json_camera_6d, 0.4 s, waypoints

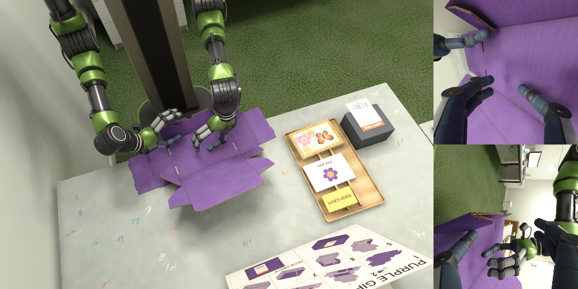R -136 -63 1060, 78 -44 45, 3 -69 -73, 95, tips 0 -57 146, 12 56 147, -12 56 147. L -43 8 1064, -53 69 49, 75 12 65, 40, tips 0 29 146, 12 -28 147, -12 -28 147. Base. Camera 974, -8 -47 -88
{"right": {"position": [-0.136, -0.063, 1.060], "rotation": [-0.623, -0.582, 0.522, 0.031, -0.686, -0.727], "gripper": 0.095, "thumb": [0.000, -0.057, 0.146], "index": [0.012, 0.056, 0.147], "middle": [-0.012, 0.056, 0.147]}, "left": {"position": [-0.043, 0.008, 1.064], "rotation": [-0.385, -0.718, 0.580, 0.753, 0.119, 0.647], "gripper": 0.040, "thumb": [0.000, 0.029, 0.146], "index": [0.012, -0.028, 0.147], "middle": [-0.012, -0.028, 0.147]}, "base": [0.000, 0.000, 0.000]}

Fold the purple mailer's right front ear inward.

{"right": {"position": [-0.160, -0.022, 1.024], "rotation": [-0.528, -0.722, 0.448, 0.094, -0.574, -0.814], "gripper": 0.096, "thumb": [0.000, -0.057, 0.146], "index": [0.012, 0.056, 0.147], "middle": [-0.012, 0.056, 0.147]}, "left": {"position": [-0.044, 0.009, 1.073], "rotation": [-0.387, -0.726, 0.568, 0.749, 0.111, 0.653], "gripper": 0.060, "thumb": [0.000, 0.048, 0.147], "index": [0.012, -0.028, 0.147], "middle": [-0.012, -0.028, 0.147]}, "base": [0.000, 0.000, 0.000]}
